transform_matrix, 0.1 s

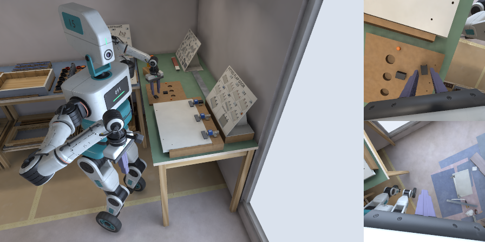R 379 -340 279, 0 0 -100, 0 -100 0, 0. L 71 541 50, 0 0 -100, -54 -84 0, 39. Base. Camera 797 -808 1028, -27 72 -64, 93 36 1
right matrix: 1.000 0.000 0.002 0.379 0.000 -1.000 -0.003 -0.340 0.002 0.003 -1.000 0.279; gripper: 0.000
left matrix: 0.842 -0.539 -0.002 0.071 -0.539 -0.842 0.001 0.541 -0.002 0.000 -1.000 0.050; gripper: 0.039
base: 0.000 0.000 0.000

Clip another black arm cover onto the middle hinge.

left matrix: 0.838 -0.546 -0.002 0.071 -0.546 -0.838 0.001 0.541 -0.003 0.000 -1.000 0.046
